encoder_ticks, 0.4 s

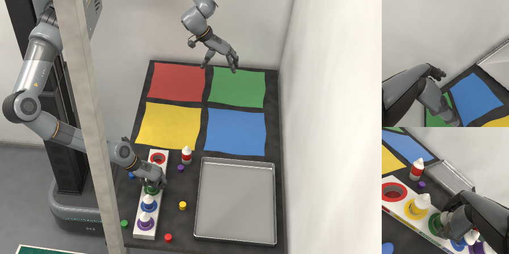R joints -22 69 -31 100 3 -16 65, 390 -437 64, 0 0 -100, 100 0 0, 34, tips 17 20 124, 26 70 125, 6 71 124, -13 42 56. L joints 79 29 -68 81 -132 77 -111, 602 -75 345, 0 0 -100, -100 0 0, 96, tips 17 13 122, 29 -106 123, 6 -107 125, -18 -107 121. Torso joints 842. Base. Camera 587 -1446 1492, -4 68 -74, 100 9 2
1794,2836,1700,3186,2078,1862,2790,34,17,20,124,26,70,125,6,71,124,-13,42,56,2942,2376,1279,2964,548,2926,785,96,17,13,122,29,-106,123,6,-107,125,-18,-107,121,842,0,0,2048

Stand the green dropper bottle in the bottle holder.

1794,2835,1700,3185,2078,1862,2790,58,17,9,124,27,83,125,6,84,125,-13,41,62,2942,2376,1279,2964,548,2926,785,96,17,13,122,29,-106,123,6,-107,125,-18,-107,121,842,0,0,2048
